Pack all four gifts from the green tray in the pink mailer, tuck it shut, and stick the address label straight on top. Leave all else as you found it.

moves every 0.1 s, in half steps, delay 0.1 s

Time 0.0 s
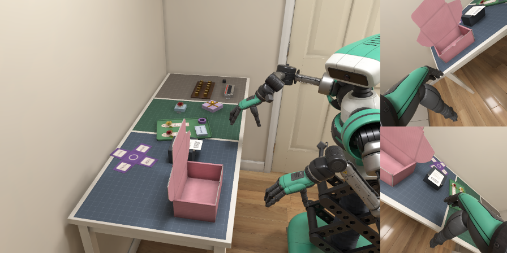C531 R555682558500600499402500520096t515488623i521606624m504606625r487607622l472604602e613653630 L574685441499600499598500480096t515512623i521394624m504394625r487393622l472396602e656695426

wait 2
Ri501500500r500489501l500498501
Ri502500500m501500500r500458494l502476507
Ri502500500m502500500r502437467l506446496
Rm502500500r503449447l507439468
Rr502477457l505461455
Rl501489465
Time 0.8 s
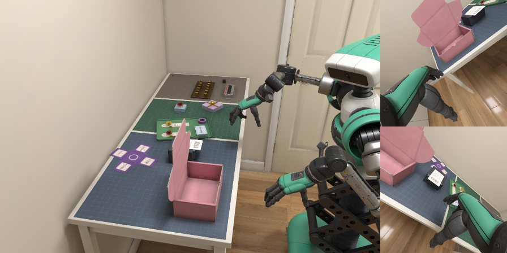C531 R555682558500600499402500520096t515488623i523606624m506606625r490540580l478541587e613653630 L574685441499600499598500480096t515512623i521394624m504394625r487393622l472396602e656695426

Rr500500496l500500486
Rr500500498l500502495
R500494500r500500498l500501497 L500494500
R502484499r500500498e506476501 L503484500e495494504
R503468500r500500498l501500498e513454500 L503470500e495482507
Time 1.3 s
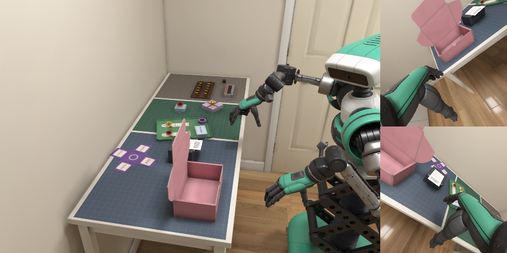C531 R555681558500600499402501520096t515488623i523606624m506606625r490540569l478539561e613652630 L574684441499600499598500480096t515512623i521394624m504394625r487393622l472396602e655695426

R503454500500500503500r500500498e518436500 L503458500500500503500e498468507
R504448499e519434497 L503450500e497458503
R503442500r500501499e517432496 L503442500e492452499
R500446500r500501499e516438494 L500446500e494452499
R498456501e515444496 L498456501e500454500
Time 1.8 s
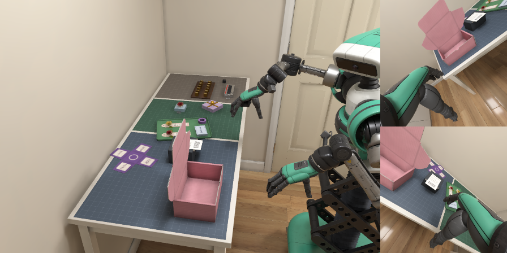C531 R556668558499600499402499520096t515488623i523606624m506606625r490540567l479539560e618635629 L574671441498600499598502480096t515512623i521394624m504394625r487393622l472396602e653684427

R500460500e513448494 L498460501e503456500
R500458500e513448494 L500456500e500456500
R502460499e512450495 L500458500e501458502
R502460499e512452495 L500460500e501458502
R500458500e510452494 L500460500e501458502
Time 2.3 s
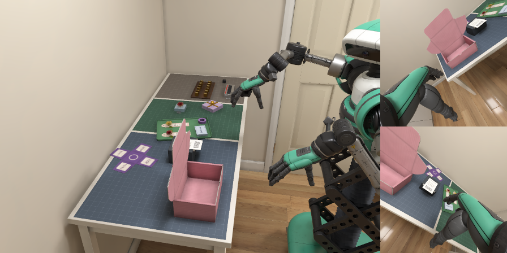C531 R556657558499600499402500520096t515488623i523606624m506606625r490540566l479539560e621622628 L574661441499600499598501480096t515512623i521394624m504394625r487393622l472396602e654673427

R498458501e510450494 L500458500e500458500
R500464500e509454495 L498462501e501460502
R500462500e509454495 L498460501e500460503
R500460500e509452495 L500460500e500458503
R498460501500500500500e509452495 L500460500e500458503
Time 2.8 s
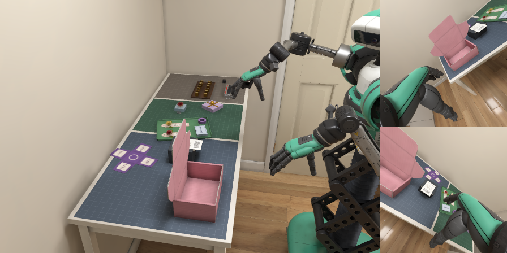C531 R556647558499600499402500520096t515488623i523606624m506606625r490540566l479539560e623609626 L574650441498600499598501480096t515512623i521394624m504394625r487393622l472396602e654662427

R498462501e507454496 L501462502e498460504
R498466501e507456496 L498466501499500498500e499462506
R500478500500500497500e506462498 L498476501e502470509
Re503476497 Le501486507
R500500500
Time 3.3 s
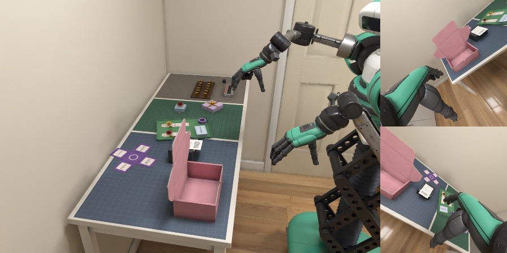C531 R555639558501600499402501520096t515488623i523606624m506606625r490540566l479539560e625599625 L574642442499600499598500480096t515512623i521394624m504394625r487393622l472396602e654654429

hold
hold
hold
hold
R502498499497500500500
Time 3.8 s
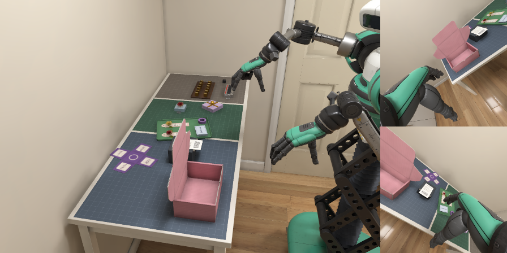C531 R555640558501600499402501520096t515488623i523606624m506606625r490540566l479539560e625599625 L573642442499600499598500480096t515512623i521394624m504394625r487393622l472396602e654655429

R503502495490502498500
R505510488481504493500
R508514478470508489500e502514512
R511516470457512483500e503516513
R515514462445518478500e505524519
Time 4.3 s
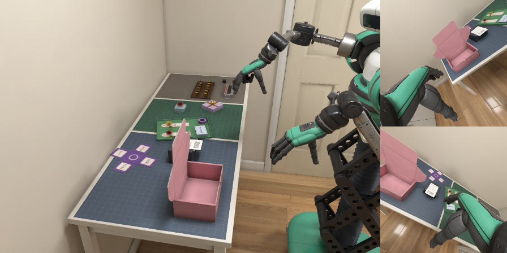C531 R557642553508597479404513524096t515488623i523606624m506606625r490540566l479539560e625602628 L573642441499600499598501480096t515512623i521394624m504394625r487393622l472396602e654655429

R517510455432524471500e508536525
R514500452421530464500e510540528
R508484454413538458500e514544530
R501466463407544450500e518550531
R491452476399552441500e520552533
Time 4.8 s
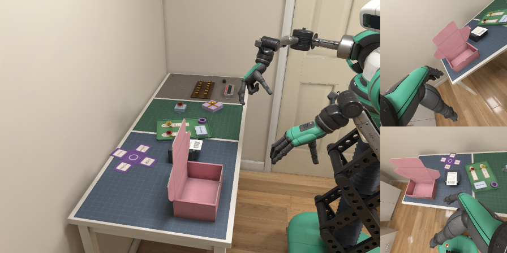C531 R560639539517555418424560524096t515488623i523606624m506606625r490540566l479539560e628613634 L573642441499600499598501480096t515512623i521394624m504394625r487393622l472396602e654654429

R475438498391558432500e525554536
R455428527386564423500e532558538
R433422563383568415500e540560539
R417434600378568409500e544558537
R406454641374570405500e549556537
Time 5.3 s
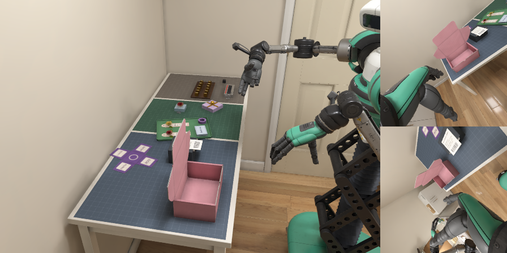C531 R545618549466463414482593467096t515488623i523606624m506606625r490540566l479539560e636627643 L573642441499600499598501480096t515512623i521394624m504394625r487393622l472396602e654655429

R401482678371570402500e554554536
R407516710368570401500e556550536
R421552730368568404500
R443584740365570410500
R466602744367574418500
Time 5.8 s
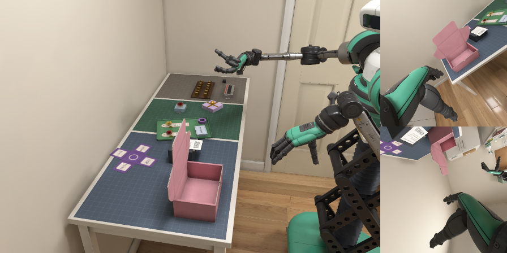C531 R522626605404475509487513402096t515488623i523606624m506606625r490540566l479539560e651638652 L573642442499600499598500480096t515512623i521394624m504394625r487393622l472396602e654655429

R490610732374578430500
R514610710386578441500
R536616681394576448500e538524508
R556618654402574451500e534522506
R571618623412568454500e531518506
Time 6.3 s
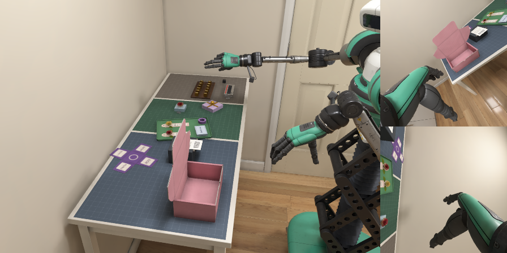C531 R529658657436558551423455455096t515488623i523606624m506606625r490540566l479539560e662643656 L573642442499600499598501480096t515512623i521394624m504394625r487393622l472396602e654655429

R579610595420564457500
R583598571427558459500
R583586550435552463500
R578570534445546468500
R570556522453540472500
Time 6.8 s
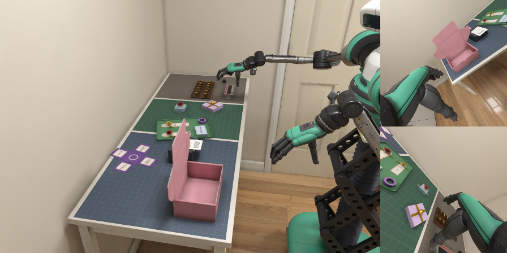C531 R552684673483596522405478523096t515488623i523606624m506606625r490540566l479539560e668645658 L574642442499600499598501480096t515512623i521394624m504394625r487393622l472396602e654655429

R559544511462532477500
R546532506471524480500e510506499
R535520502480518485500e507508499
R521512501487510490500
hold
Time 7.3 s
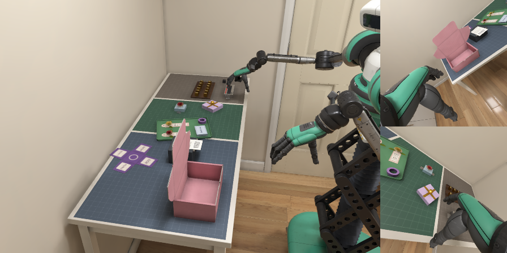C531 R564692673500600500411500545096t515488623i523606624m506606625r490540566l479539560e671646658 L574642442499600499598500480096t515512623i521394624m504394625r487393622l472396602e654655429

R503500500499502498500
hold
hold
hold
B502501502
B508504507
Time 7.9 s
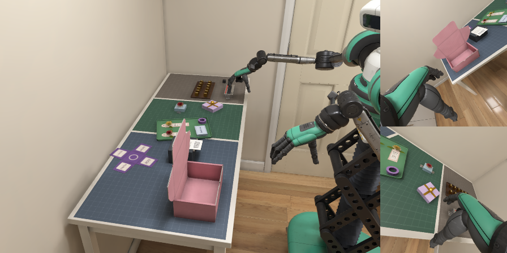C531 R564692673500600500411501546096t515488623i523606624m506606625r490540566l479539560e671646658 L574642442499600499598501480096t515512623i521394624m504394625r487393622l472396602e654655429

B515508513
L495502497502500499500 B522512518
B527515523
B532518528
B536521532
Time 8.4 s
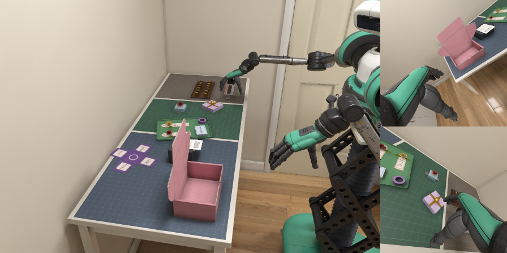C531 R546692663500600499409501540096t515488623i523606624m506606625r490540566l479539560e650646653 L569642432499600499599500486096t515512623i521394624m504394625r487393622l472396602e649655423

B540523534
B543524537
L496502498 B544525538
B544525539
B543525538
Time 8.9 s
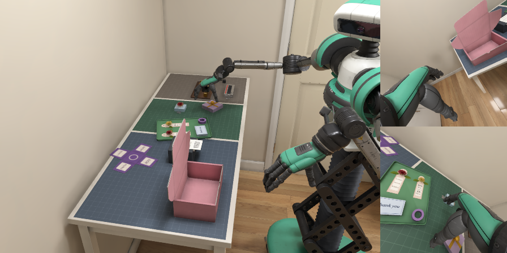C531 R509692635501600500404501528096t515488623i523606624m506606625r490540566l479539560e612646639 L561642410500600499600500499096t515512623i521394624m504394625r487393622l472396602e641655411

B542524536
B539522533
B535520530
B530517527
B525514522
